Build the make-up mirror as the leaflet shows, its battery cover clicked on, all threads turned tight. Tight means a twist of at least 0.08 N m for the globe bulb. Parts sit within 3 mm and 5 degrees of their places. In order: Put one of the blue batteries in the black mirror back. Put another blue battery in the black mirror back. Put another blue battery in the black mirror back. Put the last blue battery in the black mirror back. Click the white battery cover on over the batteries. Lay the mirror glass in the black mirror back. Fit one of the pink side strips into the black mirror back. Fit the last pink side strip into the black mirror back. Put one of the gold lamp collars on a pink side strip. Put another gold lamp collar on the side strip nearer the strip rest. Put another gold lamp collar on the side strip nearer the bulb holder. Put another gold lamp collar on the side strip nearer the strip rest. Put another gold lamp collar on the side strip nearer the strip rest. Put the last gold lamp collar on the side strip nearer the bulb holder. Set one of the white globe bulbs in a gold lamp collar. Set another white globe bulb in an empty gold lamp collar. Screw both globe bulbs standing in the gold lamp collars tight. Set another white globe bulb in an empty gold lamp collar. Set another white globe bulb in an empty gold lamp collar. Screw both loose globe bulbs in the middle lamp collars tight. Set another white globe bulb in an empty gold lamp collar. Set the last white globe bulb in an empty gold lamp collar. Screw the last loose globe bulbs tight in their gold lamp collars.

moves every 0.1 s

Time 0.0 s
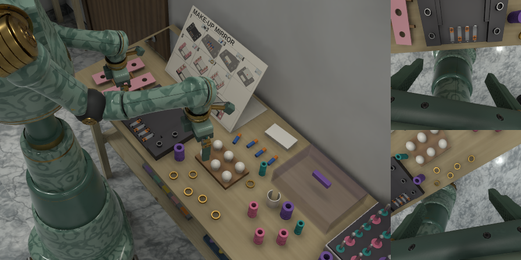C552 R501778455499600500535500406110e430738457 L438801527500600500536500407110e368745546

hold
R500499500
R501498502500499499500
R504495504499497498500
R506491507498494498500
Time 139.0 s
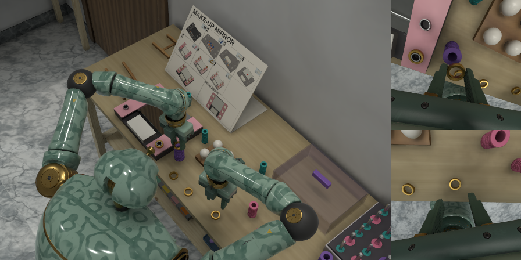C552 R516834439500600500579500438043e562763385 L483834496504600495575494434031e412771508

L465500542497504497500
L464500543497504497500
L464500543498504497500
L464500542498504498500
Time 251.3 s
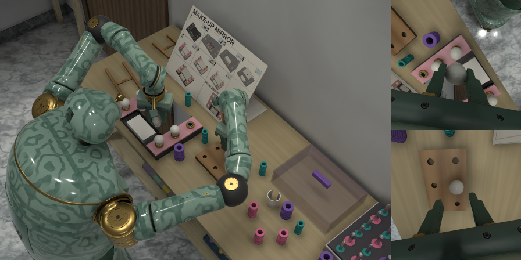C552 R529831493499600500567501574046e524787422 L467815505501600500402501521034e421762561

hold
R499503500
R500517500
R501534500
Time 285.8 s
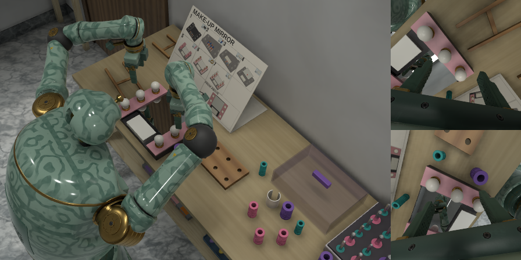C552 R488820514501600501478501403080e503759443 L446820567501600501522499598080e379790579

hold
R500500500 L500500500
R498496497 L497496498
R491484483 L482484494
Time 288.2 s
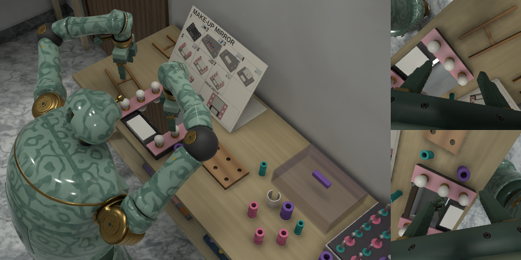C552 R483813505500600500478500402080e502751436 L437813565500600500522500598080e371785578

done
